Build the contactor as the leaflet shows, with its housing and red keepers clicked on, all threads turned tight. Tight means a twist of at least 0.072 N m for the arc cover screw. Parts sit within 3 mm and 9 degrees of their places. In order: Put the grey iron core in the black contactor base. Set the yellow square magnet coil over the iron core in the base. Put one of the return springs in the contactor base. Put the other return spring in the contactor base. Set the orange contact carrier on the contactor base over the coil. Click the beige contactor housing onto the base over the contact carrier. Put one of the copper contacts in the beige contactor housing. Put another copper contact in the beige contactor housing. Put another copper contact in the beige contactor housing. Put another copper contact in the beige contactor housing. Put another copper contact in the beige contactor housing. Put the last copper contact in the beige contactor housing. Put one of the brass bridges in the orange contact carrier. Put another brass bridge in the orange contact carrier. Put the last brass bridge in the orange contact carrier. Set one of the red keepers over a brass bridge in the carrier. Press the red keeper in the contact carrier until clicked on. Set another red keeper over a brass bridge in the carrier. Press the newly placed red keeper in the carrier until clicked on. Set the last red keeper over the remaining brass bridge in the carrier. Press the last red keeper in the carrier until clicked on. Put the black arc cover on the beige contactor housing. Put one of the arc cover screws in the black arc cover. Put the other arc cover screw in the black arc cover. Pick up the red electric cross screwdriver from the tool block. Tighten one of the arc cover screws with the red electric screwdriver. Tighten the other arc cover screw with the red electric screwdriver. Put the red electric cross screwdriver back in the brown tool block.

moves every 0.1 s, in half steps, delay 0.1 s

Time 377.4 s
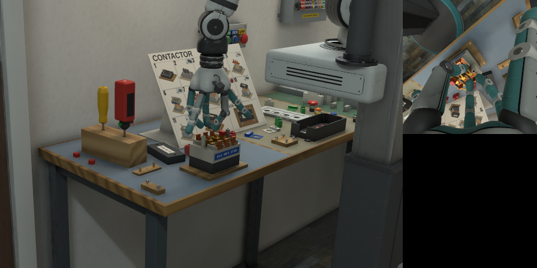C518 R509603589500600500428500569024t500480647i612464630m511516647r489516646l388464630e552448593

B479546500
B479546500
B479546500
B480544500
B481542500
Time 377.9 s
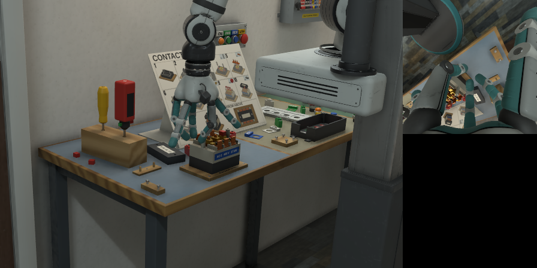C518 R500603563500600500428500569024t500480647i612464630m511516647r489516646l388464630e544448567

B482539500
B484535500
B486530500
B488525500
B491520500
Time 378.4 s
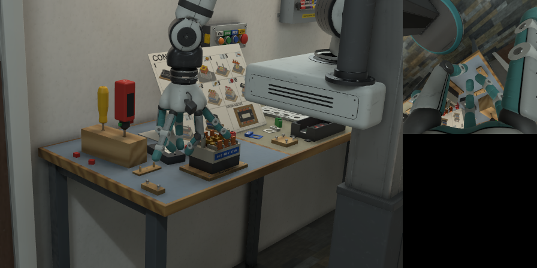C518 R493603541500600500428500569024t500480647i612464630m511516647r489516646l388464630e537448546

B494514500
B497508500
hold
hold
hold
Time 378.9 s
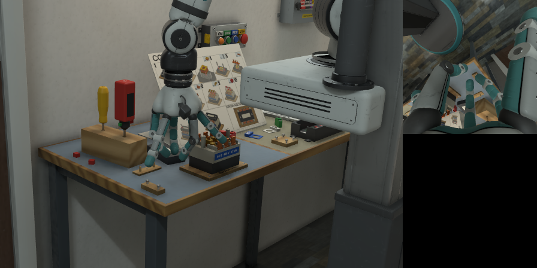C518 R490603535500600500428500569024t500480647i612464630m511516647r489516646l388464630e534448539

hold
hold
R477508512500490500500
R450516527498478500500
R425526539496468500500
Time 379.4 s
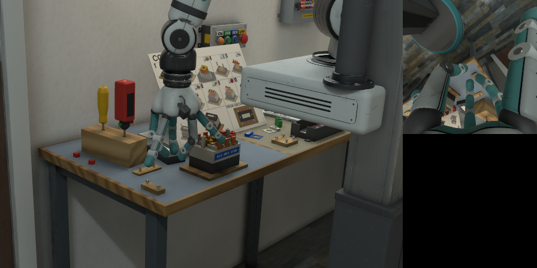C518 R488603536500600500426500567024t500480647i612464630m511516647r489516646l388463630e532449540

R414530546496462502500
R408532551498460502500
R407532551498460502500
R408532549498458502500
R408532549498458504500
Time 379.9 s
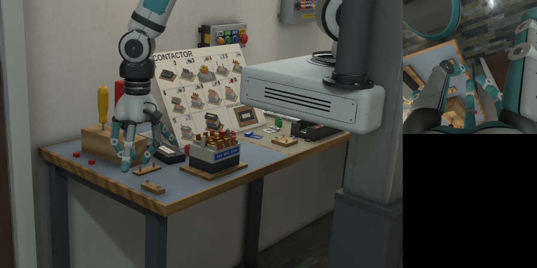C518 R465612548500600497408502538024t500480647i612464630m511516647r489516646l388463630e516461547

R408532549496460504500
R408532549496460504500
R408532547498460504500
R412530545498460504500
R429522537498468504500
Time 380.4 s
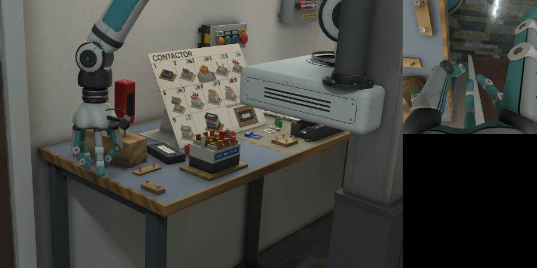C518 R439621561500600494400500500024t500480647i612464630m511516647r489516646l388463630e503479555

R450514527498478504500
R477506514500488504500
hold
R502498500
hold
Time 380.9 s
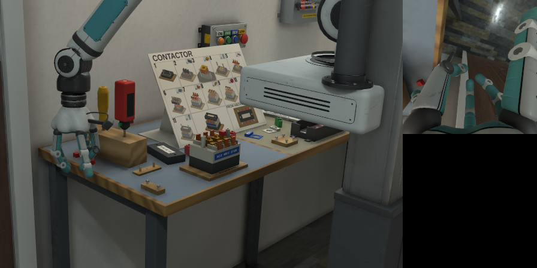C518 R428625567499600493402498482024t500480647i612464630m511516647r489516646l388463630e498489559

R502498500
hold
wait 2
R514506519492500501500
R524516536486500501500
R526522540484500502500
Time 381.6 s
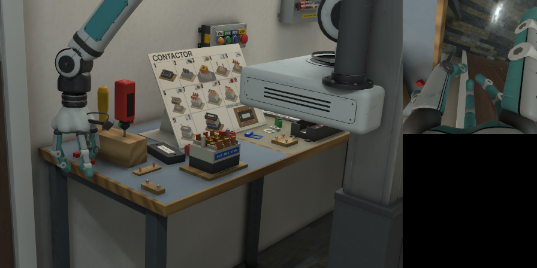C518 R428626568499600491402497482024t500480647i612464630m511516647r489516646l388463630e498489560

R521524528488500503500
R513524513
R504522504
R494512501
R486502501
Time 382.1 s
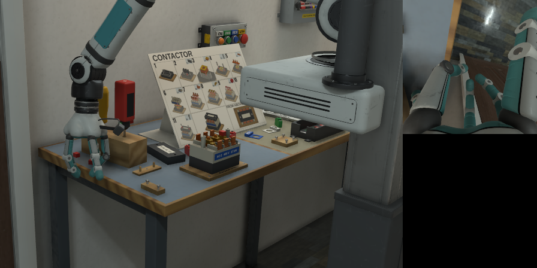C518 R432633574497599483402494483024t500480647i612464630m511516647r489516646l388463630e498493567

R480496502
R480498502
R482498502
R484496500
R492486499
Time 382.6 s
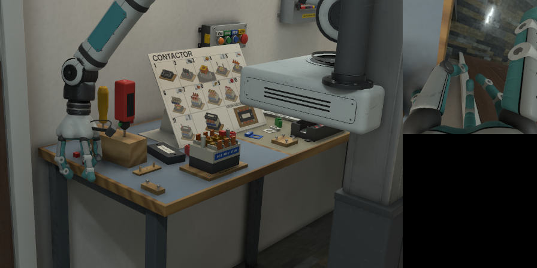C518 R427633574497599483402495483024t500480647i612464630m511516647r489516646l388463630e496497566

R500476500
R502470502
R500474500
R500484500
R502494500
